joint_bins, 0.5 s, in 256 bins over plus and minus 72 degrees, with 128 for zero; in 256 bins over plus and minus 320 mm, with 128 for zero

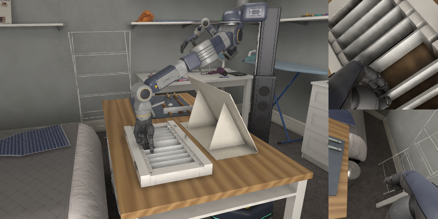R joints 84 64 -49 116 68 -100 12, 399 -380 328, 0 0 -100, 100 0 0, 96, tips 15 -12 123, 21 106 124, 4 106 125, -13 107 122, -28 104 102. L joints 69 76 -116 25 110 -69 -102, 342 678 35, -34 47 -82, -43 70 57, 2, tips 14 -39 124, 23 -55 126, 6 -55 125, -11 -43 56, -22 -42 51. Torso joints 639. Base. Camera 32 1495 490, 28 -91 -31, -96 -29 -2

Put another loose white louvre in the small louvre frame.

128 128 128 128 128 128 128 255 128 128 128 128 128 128 128 128 128 128 128 128 128 128 128 127 127 128 126 128 128 127 0 129 132 130 128 126 129 128 126 129 128 128 128 128 128 128 128 128 128 128
